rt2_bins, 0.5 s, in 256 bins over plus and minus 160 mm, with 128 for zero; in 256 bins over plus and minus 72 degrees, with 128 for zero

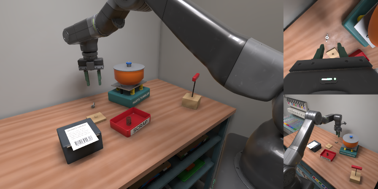R 779 -113 137, -1 0 -100, -72 -70 1, 44. Base. Camera 183 348 402, 50 -76 -42, -83 -56 0

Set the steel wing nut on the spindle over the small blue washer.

0 135 141 67 128 128 128 152 128 128 128
